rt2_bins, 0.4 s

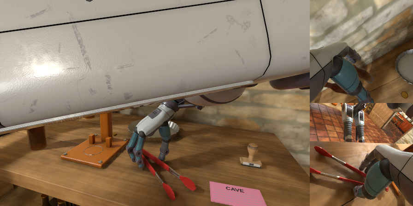R 584 -384 26, 0 0 -100, -68 73 0, 52, tips 21 22 153, 30 94 155, 6 94 154. L 800 -65 317, 0 0 -100, -100 0 0, 119, tips 21 14 152, 30 -130 154, 6 -130 154. Camera 97 -547 332, 93 30 -24, 31 -95 2

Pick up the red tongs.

0 128 128 125 128 128 128 144 128 128 128 128 128 128 128 128 128 128 128 128 128 128 128 0 128 128 128 128 128 128 128 128 128
